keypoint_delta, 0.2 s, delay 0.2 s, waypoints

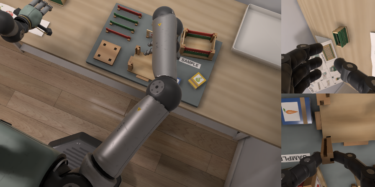R 106 1115 499, 0 100 -1, -92 1 39, 11, tips 0 -16 144, 23 86 142, 0 12 146, -23 86 142. L -399 998 651, 15 63 76, -59 68 -44, 17, tips 0 18 145, 23 -17 146, 0 -17 146, -23 -17 146. Base. Camera 1235, 0 96 29, 100 0 0

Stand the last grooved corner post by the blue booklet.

R498500501491500506510499497t500523488i500500500m500464477r500500500 L500500500496503498502497502t500500500i500500500m500500500r500500500 B500500500
